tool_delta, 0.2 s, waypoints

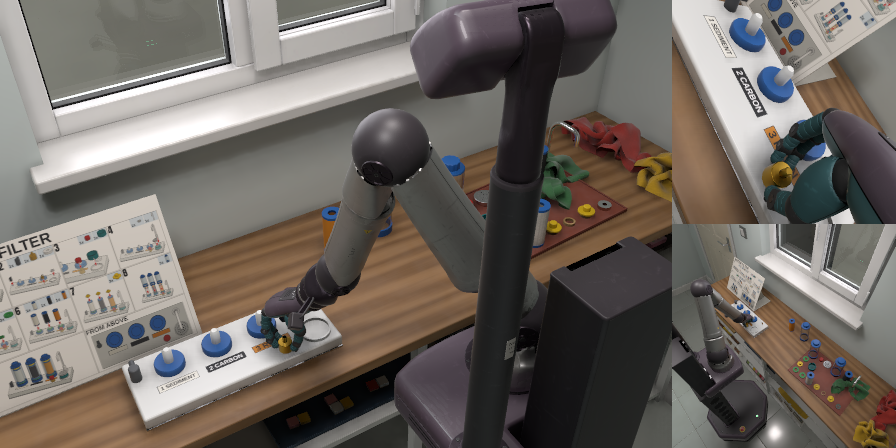R -137 1012 956, 0 100 0, -89 0 46, 22, tips 16 28 124, 24 64 125, 6 66 126, -9 42 56, -22 41 51. Base. Camera 1868, -2 61 79, 100 4 0

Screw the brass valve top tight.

R499500498500500488516t499488500i500512500m500511500r500498502l500500500 B500500500
